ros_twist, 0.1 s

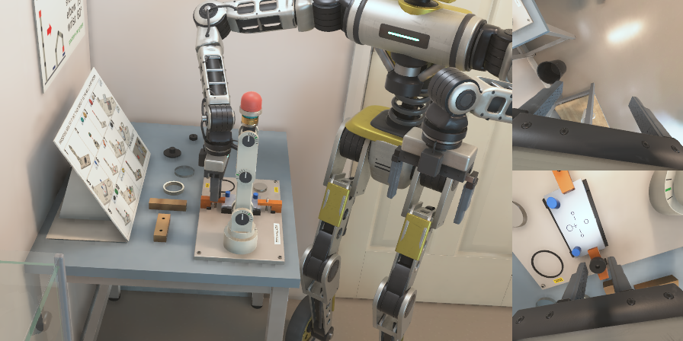R 361 -319 59, 0 0 -100, 89 45 0, 35. L 528 235 353, 0 0 -100, 0 100 0, 110. Base. Camera 1469 452 936, -74 -44 -51, -55 83 8

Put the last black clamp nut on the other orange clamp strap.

right_twist: {linear: {x: 0.000, y: 0.000, z: 0.000}, angular: {x: 0.01, y: -0.01, z: 2.09}}
right_gripper: {position: 0.035}
left_twist: {linear: {x: 0.000, y: 0.000, z: 0.000}, angular: {x: 0.00, y: 0.00, z: 0.00}}
left_gripper: {position: 0.110}
cmd_vel: {linear: {x: 0.000, y: 0.000}, angular: {z: 0.00}}
